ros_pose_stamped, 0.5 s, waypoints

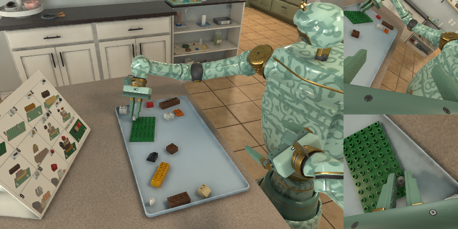R 596 -410 37, 38 42 -82, 74 -67 0, 15. L 431 138 246, -16 -95 -25, -92 5 40, 110. Base. Camera 923 513 707, -40 -72 -57, -88 48 0
right_pose: {position: {x: 0.5960, y: -0.4097, z: 0.0373}, orientation: {x: -0.873, y: -0.385, z: -0.273, w: 0.122}}
right_gripper: {position: 0.0146}
left_pose: {position: {x: 0.4314, y: 0.1377, z: 0.2458}, orientation: {x: 0.628, y: -0.483, z: 0.289, w: 0.538}}
left_gripper: {position: 0.1100}
base: {forward: 0.0000, left: 0.0000, turn_left: 0.000}

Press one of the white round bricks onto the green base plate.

right_pose: {position: {x: 0.5964, y: -0.4094, z: 0.0366}, orientation: {x: -0.873, y: -0.385, z: -0.271, w: 0.123}}
right_gripper: {position: 0.0005}
left_pose: {position: {x: 0.4312, y: 0.1376, z: 0.2460}, orientation: {x: 0.627, y: -0.483, z: 0.289, w: 0.538}}
